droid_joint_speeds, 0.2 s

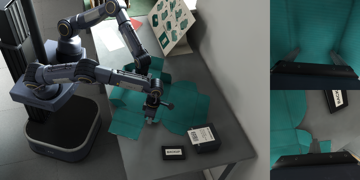R joints -6 61 -1 45 -29 79 14, 654 -205 814, 0 -16 -99, -2 -99 16, 0. L joints -12 57 16 75 -37 63 -48, 545 24 765, 0 0 -100, -100 1 0, 110. Torso joints 389. Base. Camera 747 -1005 2037, -14 62 -78, 96 27 4

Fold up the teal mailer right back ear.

[-0.02, 0.00, 0.13, -0.17, 0.19, 0.16, 0.00, 0.99, 0.02, 0.00, 0.00, 0.00, 0.00, 0.00, -0.02, 0.00, 0.000, 0.000, 0.000, 0.00]
